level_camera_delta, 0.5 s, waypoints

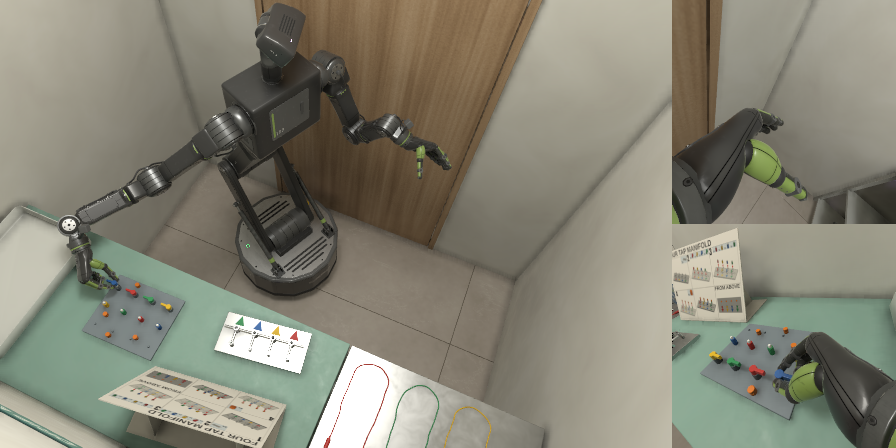R -670 1488 634, 72 67 -19, -25 0 -97, 3, tips 15 33 124, 17 58 126, 6 44 68, -10 40 60, -21 39 55. L 381 1358 1008, 34 49 -80, -90 -9 -44, 96, tips 15 12 123, 21 -106 124, 4 -106 125, -13 -107 122, -28 -104 102. Base. Camera 1542, 3 86 50, 100 -3 0

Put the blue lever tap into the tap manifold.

R500487500500500500497t502516494i502484494m500501494r499502496l499502496 L500500500500500500500 B500500500
